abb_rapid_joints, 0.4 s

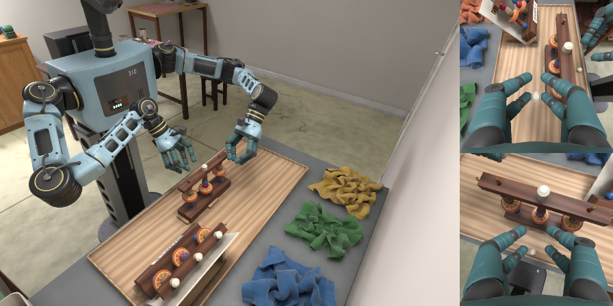R joints 63 31 -73 134 41 -98 161, 409 -23 143, 53 18 -83, 31 -95 0, 28, tips 19 -22 131, 19 22 131, -19 22 131, -19 -22 131. L joints 75 41 -71 83 110 -71 37, 543 76 172, 0 -66 -75, -100 0 0, 12, tips 19 14 131, 19 -14 131, -19 -15 131, -19 15 131. Torso joints 662. Base. Camera 910 -486 736, -45 64 -63, 81 59 2
T_ROB_R: MoveAbsJ [62.5,31.5,-72.5,133.8,40.8,-97.9,160.6], vmax, fine, tool0;
T_ROB_R: g_MoveTo 28.5;
T_ROB_R: Set_thumb [18.6,-22.3,130.9];
T_ROB_R: Set_index [18.6,22.4,131.0];
T_ROB_R: Set_middle [-18.6,22.2,131.3];
T_ROB_R: Set_ring [-18.6,-22.3,131.1];
T_ROB_L: MoveAbsJ [75.4,40.7,-70.9,83.3,110.0,-71.3,36.8], vmax, fine, tool0;
T_ROB_L: g_MoveTo 11.8;
T_ROB_L: Set_thumb [18.6,14.0,131.3];
T_ROB_L: Set_index [18.6,-13.9,131.1];
T_ROB_L: Set_middle [-18.6,-15.4,131.4];
T_ROB_L: Set_ring [-18.6,15.1,131.4];
Set_torso [662.3];
Set_base [0.0,0.0,0.0];

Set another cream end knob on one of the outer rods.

T_ROB_R: MoveAbsJ [56.7,26.8,-80.4,129.8,31.1,-101.2,172.7], vmax, fine, tool0;
T_ROB_R: g_MoveTo 28.7;
T_ROB_R: Set_thumb [18.6,-22.8,130.4];
T_ROB_R: Set_index [18.6,22.7,130.7];
T_ROB_R: Set_middle [-18.6,22.1,130.9];
T_ROB_R: Set_ring [-18.6,-22.4,131.0];
T_ROB_L: MoveAbsJ [77.6,46.6,-70.9,99.8,109.8,-68.8,48.6], vmax, fine, tool0;
T_ROB_L: Set_thumb [18.6,13.6,131.4];
T_ROB_L: Set_index [18.6,-13.8,131.2];
T_ROB_L: Set_middle [-18.6,-9.4,129.5];
T_ROB_L: Set_ring [-18.6,9.1,129.2];
